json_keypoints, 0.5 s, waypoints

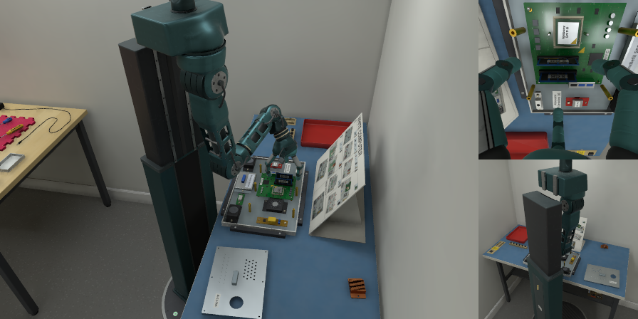R 130 317 79, -1 2 -100, -100 0 2, 109, tips 0 -66 153, 53 30 152, -53 31 152. Base. Camera 811 -628 1043, -55 56 -62, 74 67 -5
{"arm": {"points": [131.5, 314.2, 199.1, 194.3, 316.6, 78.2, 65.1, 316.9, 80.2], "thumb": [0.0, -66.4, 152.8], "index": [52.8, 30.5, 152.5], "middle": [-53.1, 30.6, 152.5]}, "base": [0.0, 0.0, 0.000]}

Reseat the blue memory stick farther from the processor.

{"arm": {"points": [131.3, 314.2, 197.6, 175.8, 316.8, 77.0, 83.6, 317.0, 78.2], "thumb": [0.0, -50.4, 152.8], "index": [34.0, 19.4, 152.5], "middle": [-34.3, 19.6, 152.5]}, "base": [-0.2, 0.0, 0.000]}
